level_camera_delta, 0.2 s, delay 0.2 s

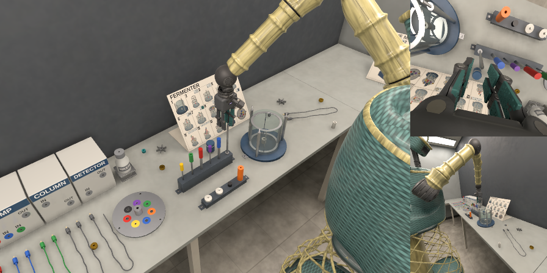R 60 873 1029, 0 100 0, -79 0 -61, 30. Base. Camera 1112, -2 68 73, 100 3 0

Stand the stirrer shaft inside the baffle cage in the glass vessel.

R500513499500500500500 B500500500
